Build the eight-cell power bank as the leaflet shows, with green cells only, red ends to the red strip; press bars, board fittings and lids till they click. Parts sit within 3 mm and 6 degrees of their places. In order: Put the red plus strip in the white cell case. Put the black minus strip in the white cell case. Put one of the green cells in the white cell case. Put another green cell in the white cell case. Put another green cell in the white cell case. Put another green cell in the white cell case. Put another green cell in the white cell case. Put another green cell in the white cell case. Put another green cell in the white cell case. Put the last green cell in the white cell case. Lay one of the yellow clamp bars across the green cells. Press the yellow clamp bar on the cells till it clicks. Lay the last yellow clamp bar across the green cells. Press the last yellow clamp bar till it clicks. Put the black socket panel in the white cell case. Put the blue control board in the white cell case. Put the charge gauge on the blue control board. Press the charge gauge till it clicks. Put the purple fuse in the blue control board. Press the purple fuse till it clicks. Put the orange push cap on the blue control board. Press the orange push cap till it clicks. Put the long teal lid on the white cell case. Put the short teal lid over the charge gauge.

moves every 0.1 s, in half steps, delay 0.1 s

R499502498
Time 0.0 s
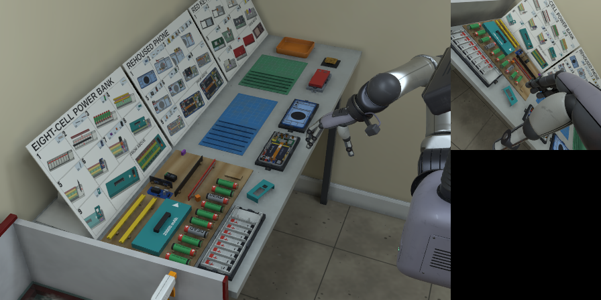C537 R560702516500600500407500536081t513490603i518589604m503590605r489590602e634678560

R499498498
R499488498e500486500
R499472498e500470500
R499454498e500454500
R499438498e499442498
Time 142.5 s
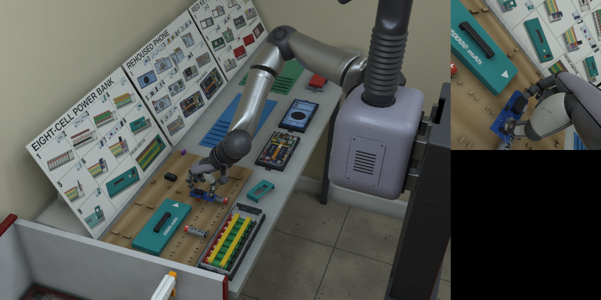C537 R485751533499600500409500541025t513514604i513565605m505538553r492535548e537666579

R623502447e496512498
R609504452e491520492
R591508461
R565512470
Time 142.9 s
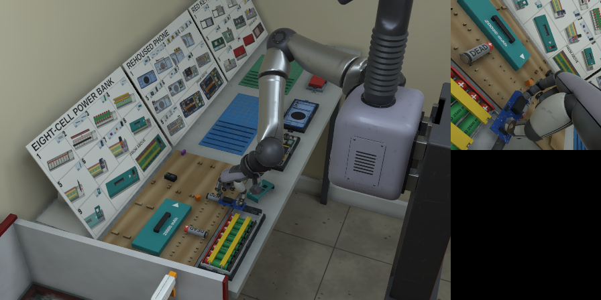C537 R503751525499600500408499540025t513514604i513565605m505538553r492536547e537667579

R544516479499500498500
R526514488
hold
hold
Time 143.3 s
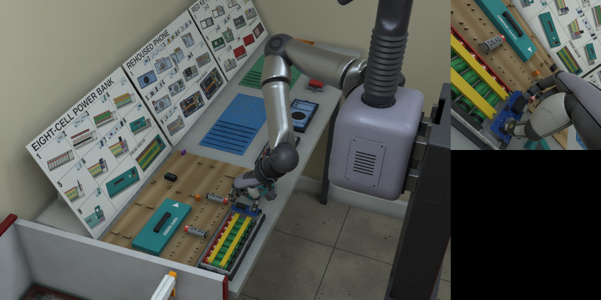C537 R510753522500600500408500540025t513514604i513565605m505538553r492536547e535671577

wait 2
R502502499
R502504499
R502510499
R502516499
R500522497
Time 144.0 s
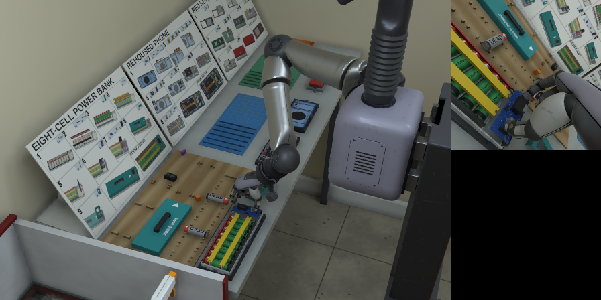C537 R511753521500600500408500540025t513514604i513565605m505538553r492536547e535671577

R500526497
R500526500
R500524500t500509499i501491499
R500518500t500503500i500497500
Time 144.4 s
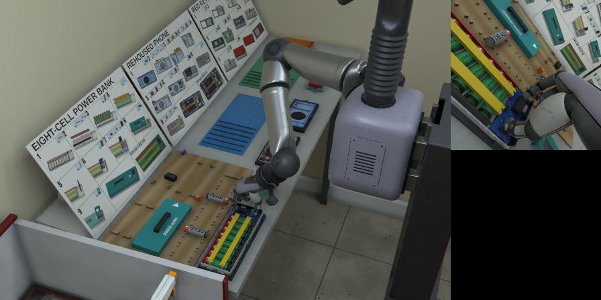C537 R511757521500600500408500540025t513514604i513565605m505538553r492536547e534674576

Rt500499500i500501500
Rt500498500i500502500
hold
hold
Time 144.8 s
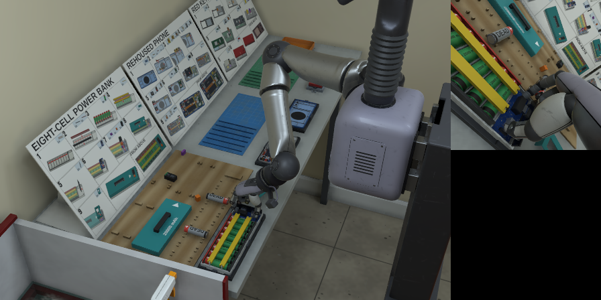C537 R511759521500600500408500540028t513512604i513568605m505538553r492536547e534675576

hold
Rt500498500
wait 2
R500494500
R500484500t500497500
R497470502
R487462510t500499500m500499502r500499502
R460464530500504500500t500501500i500499500m500499506r500499504e523462527
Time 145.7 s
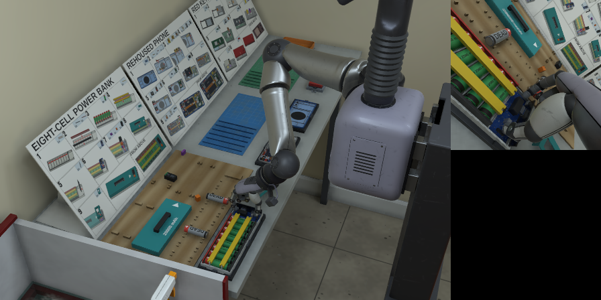C537 R511756522500600500408500540030t513510604i513568605m505538553r492536547e534673576

R432474552m500498506r500499504e531466531
R406486571500508500500m500499506r500499505e534468535
R393494584500508500500m500500504r500499504e530472530
R387498589500508500500m500501503r500499504e522480519
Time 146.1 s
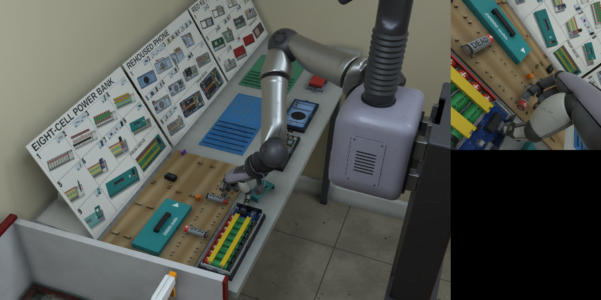C537 R502752528500600500409500542028t513511604i513567605m505536559r492535551e538668581

R383498591500508500500m500501502e513486510
R382500592501508502500e505494504
R382500592501508502500e499496498
R382500592500508503500e491502492
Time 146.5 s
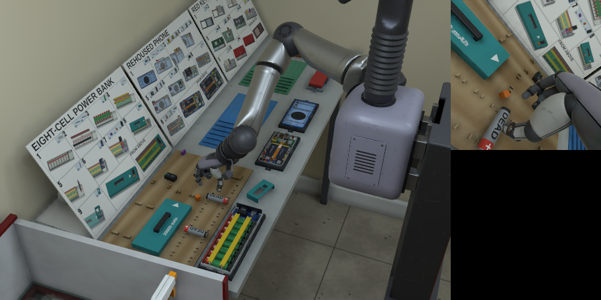C537 R484751542501600500411501546028t513511604i513567605m505537562r492534555e541665583

R385500590500506503500e485510486
R394508583501506502500
R409516569501506502500
R438526547
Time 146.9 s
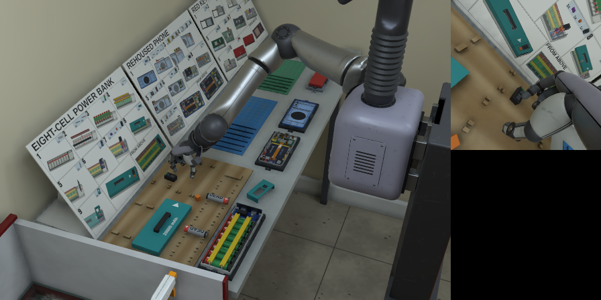C537 R466752556501600500413501549028t513511604i513567605m505537562r492534555e539666581

R465532527
R486528511
hold
hold
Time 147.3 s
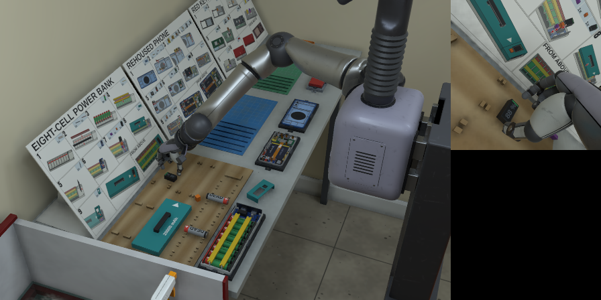C537 R458756563500600500414500551028t513511604i513567605m505537562r492534555e535670578

hold
R500502500
hold
R500502500
R500510500
R500520500
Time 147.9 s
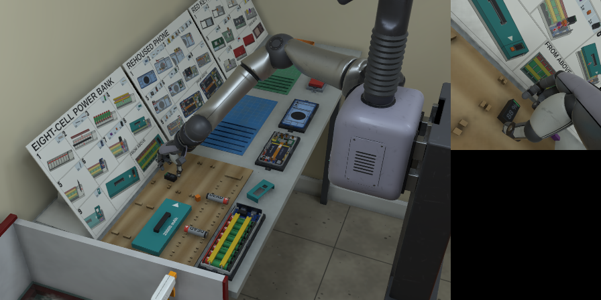C537 R458757563500600500414500551028t513511604i513567605m505537562r492534555e535671578

R499524498
R499524498
R500518497
hold
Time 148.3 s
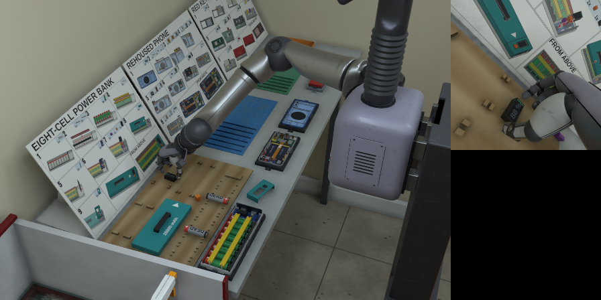C537 R458760563500600500414500551028t513511604i513567605m505537562r492534555e535673577

hold
Rt500504500i500496500
R500502500t500505500i500495500
Rt500505500i500495500
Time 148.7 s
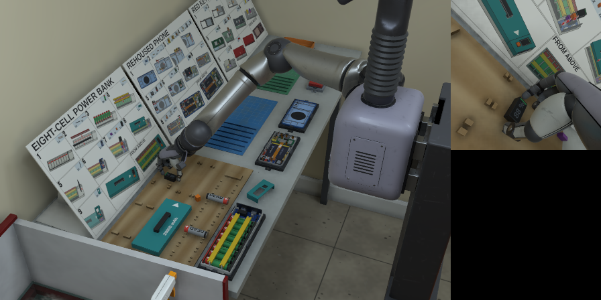C537 R458761563500600500414500551027t513511604i513566605m505537562r492534555e534673577

Rt500504500i500495500
Rt500504500i500495500
Rt500504500i500494500
Rt500502500i500497499
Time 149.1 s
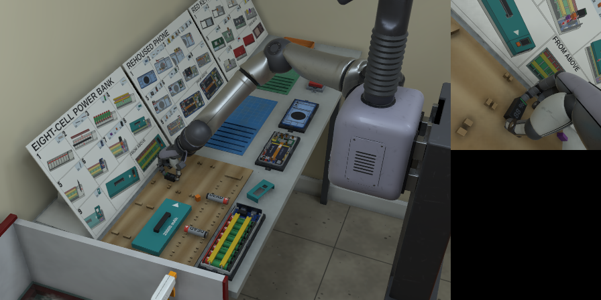C537 R458761563500600500414500551020t513516604i513561606m505537562r492534555e534673577

Rt501506499i501493498m500500499r500500499
Rt501511498i502489497m500500497r500500497
hold
R502498499t500512498i501489498m500500497
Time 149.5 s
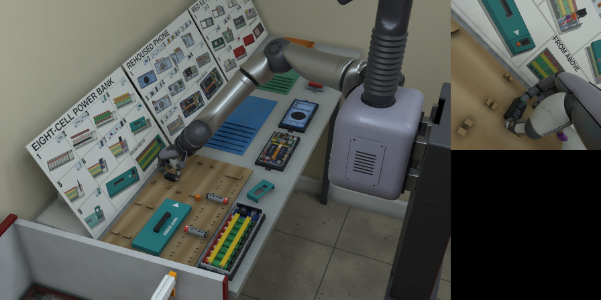C537 R458761563500600500414500551018t513517604i513559605m505537560r492534553e534673577

R502488499m500500497r500500498
R503472498r500500498
R521456484500498500500m500500497r500500498
R542448466e523458523
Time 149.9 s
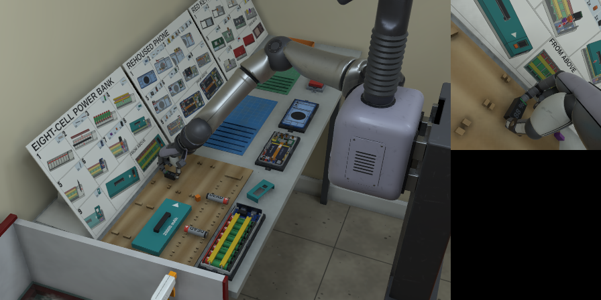C537 R458758563500600500414500551018t512517605i513559605m505537557r492534551e535672577

R571456441500496500500t501511497m500500498r500500498e530464530
R595472423500494500500m500500498
R611488411500492500500
R617496406500490500500i501488497m500501498r500501499
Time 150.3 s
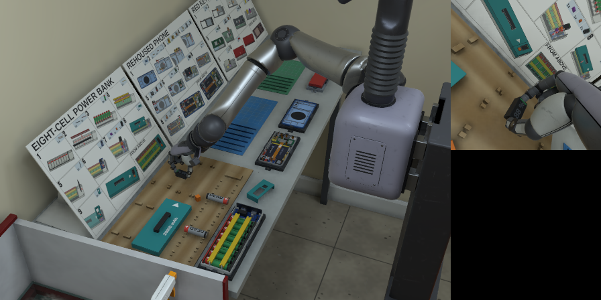C537 R469752554500600500413500549018t512518604i513559605m505537554r492534549e539666581

R620500404499490498500
R620502404499492498500e500504500
R620502404499492498500e492514493
R617502406500492500500t502511498r500501499e484522485
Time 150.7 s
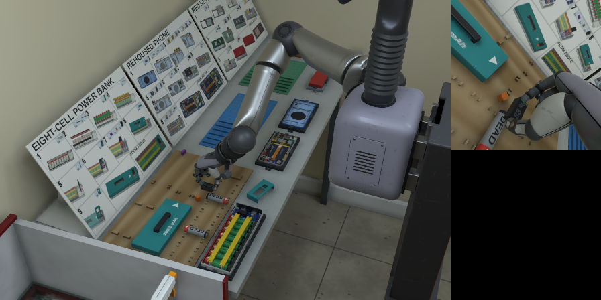C537 R488752539500600500411500545019t512517604i512559605m505538553r492535548e540665583

R607502416500492500500
R593506427500492500500
R569512445
R548516461
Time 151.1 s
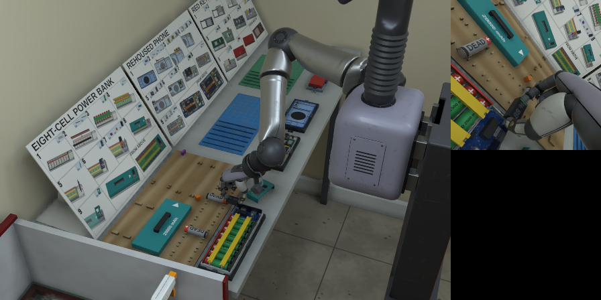C537 R504752526500600500409499541019t513517604i512559605m505538553r492536547e538668580

R526514478
hold
Rt500512498r500501499
hold
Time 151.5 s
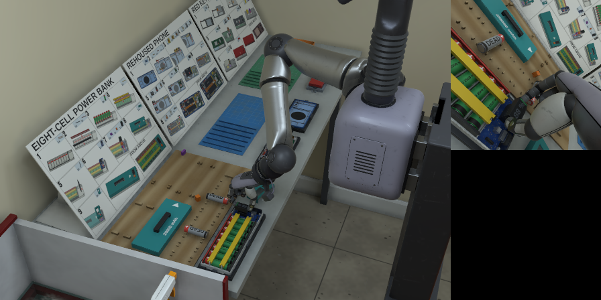C537 R509754522500600500408500540019t513517604i512559605m505538553r492536547e535670577

R502502499
hold
hold
R500502500500498500500
R499504498502494499500
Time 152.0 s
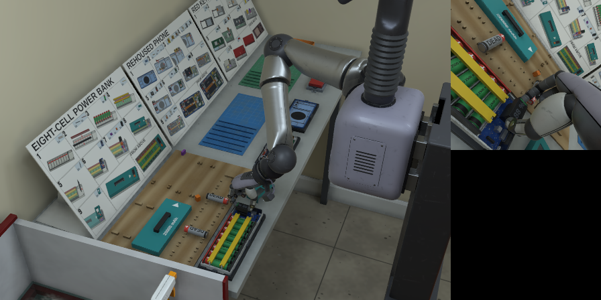C537 R509754522500600500408500540019t513517604i512559605m505538553r492537546e535671577

R499506498
R499510498
R499512498
R500514500t500509498i502491498
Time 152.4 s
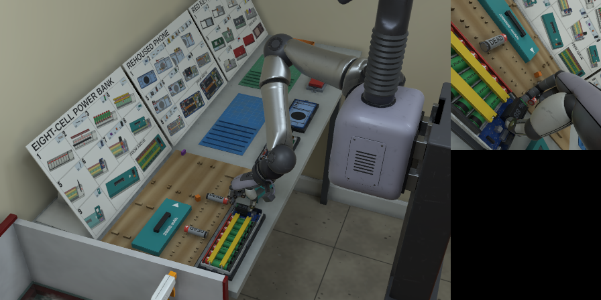C537 R509754522500600501407500538019t513517604i512559605m505538553r492537546e535670577

Rt500503500i501497500
Rt500499500i500501500
Rt500498500i499502500
Rt500497500i499503500
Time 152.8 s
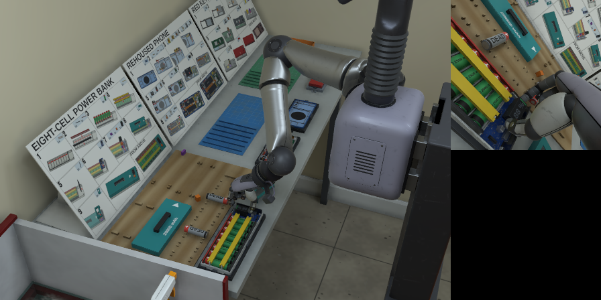C537 R509756522500600501407500538021t513516604i513560606m505538553r492537546e535671577

Rt500496500i500504500
Ri500504500
Rt500499500i500504500m500499504r500499504
Ri500502500m500498506r500499505
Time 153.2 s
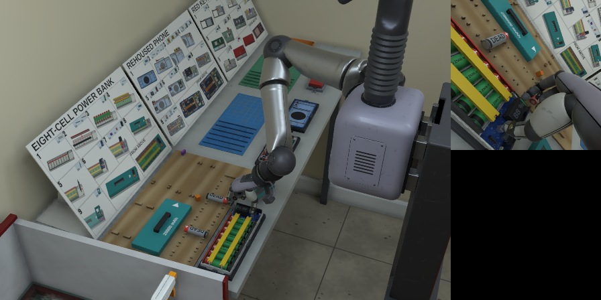C537 R509756522500600501407500538026t513512604i512565605m505538553r492536546e535671577

Rm500499507r500500505
Rm500500505r500499504
Rm500500504r500499504
hold
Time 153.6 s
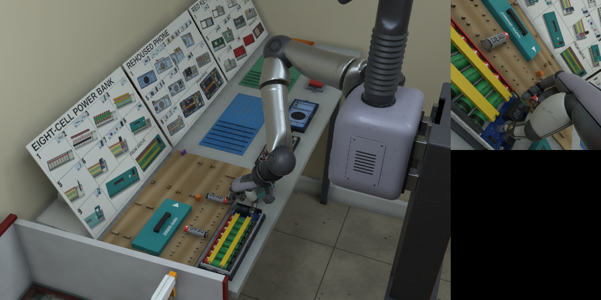C537 R509756522500600501407500538026t513513604i512566606m505536560r492535552e535671577

Rr500499502
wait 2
R502492499
R503482498
R518478491498502501500
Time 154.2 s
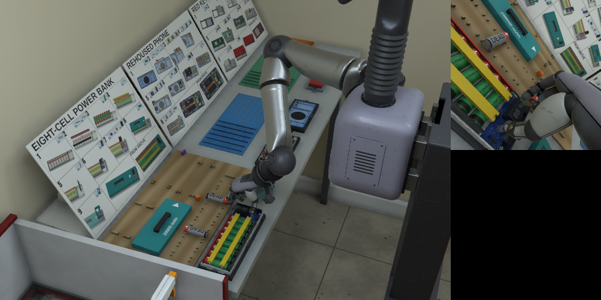C537 R509756522500600501407500538026t513513604i512566606m505536562r492534555e535671577

R534484485498504501500e498506501
R538494484
R534506485500504500500
R523514490
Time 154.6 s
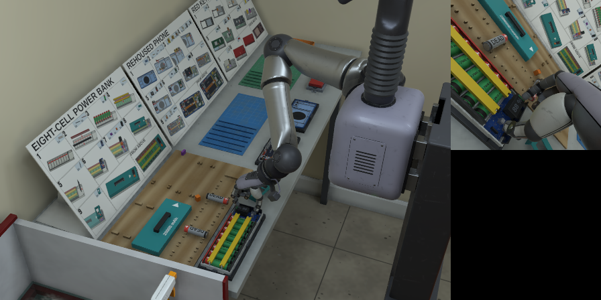C537 R513753521500600500408500539026t513513604i512566606m505536562r492534555e535671577

R512520493
R505520496
R502522499
R503522500i501499500
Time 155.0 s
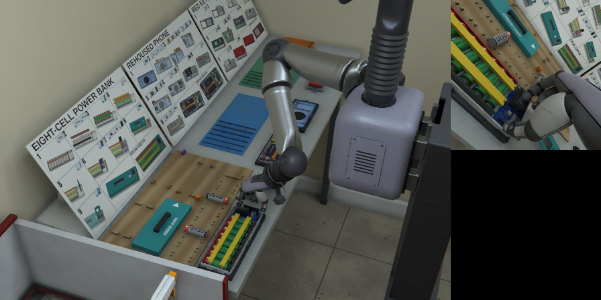C537 R515754520499600500408499540026t513513604i512567605m505536562r492534555e534673576

R501518502
R503510500i502499500
R503502500
R503494500i501498501
